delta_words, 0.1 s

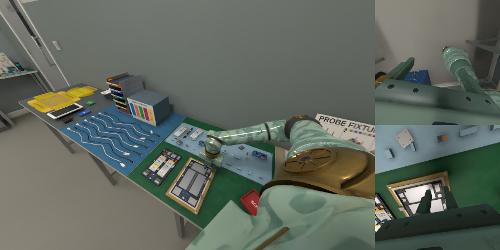R 115 589 376, 0 100 0, 87 -1 -49, 30. L -480 368 -119, 0 100 0, 79 0 62, 110. Base. Camera 1529, 0 62 78, 100 0 0

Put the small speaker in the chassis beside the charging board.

R right 5 up 4 away 3 tipaway 0 L right 0 B500500500
